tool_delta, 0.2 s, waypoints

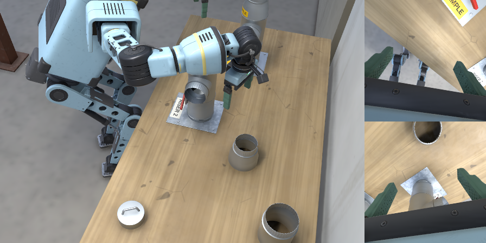R 182 897 880, -1 100 0, -63 0 -78, 110. L 79 924 1415, 0 100 0, 23 0 -97, 110. Base. Camera 1160, 0 76 65, 100 -1 0

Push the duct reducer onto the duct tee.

R532510545500501500500 L500500500 B500500500
